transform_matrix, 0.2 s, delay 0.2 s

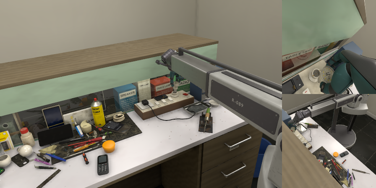R 507 -715 152, 8 -3 -100, -37 -93 0, 41, tips 15 16 122, 24 72 123, 6 71 123, -8 29 69, -17 31 61. Camera 278 444 653, 34 -84 -43, -94 -34 -8
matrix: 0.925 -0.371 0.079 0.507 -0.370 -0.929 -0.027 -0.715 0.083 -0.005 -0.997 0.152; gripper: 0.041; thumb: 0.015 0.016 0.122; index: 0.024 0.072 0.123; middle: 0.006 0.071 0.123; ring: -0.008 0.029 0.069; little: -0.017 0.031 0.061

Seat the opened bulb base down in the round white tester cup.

matrix: 0.923 -0.378 0.077 0.516 -0.377 -0.926 -0.027 -0.738 0.082 -0.005 -0.997 0.141; gripper: 0.026; thumb: 0.016 0.023 0.121; index: 0.024 0.068 0.123; middle: 0.006 0.069 0.122; little: -0.016 0.031 0.062
